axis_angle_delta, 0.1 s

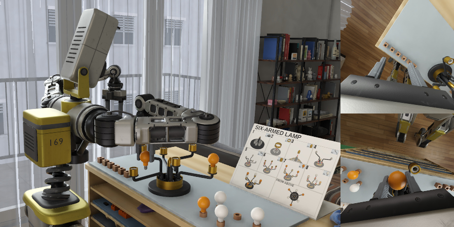R 259 -117 192, 2 -1 -100, -43 90 -2, 43. L 391 349 267, 0 1 -100, 43 -90 -1, 60. Base. Camera -500 -1215 613, 61 77 -18, 79 -62 3

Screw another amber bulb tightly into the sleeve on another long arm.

right position: -1.2 3.9 0.6; rotation: 0.03 -0.01 1.00 16.5; gripper: 3.8
left position: 0.0 0.0 0.0
base: 0.0 0.0 0.0
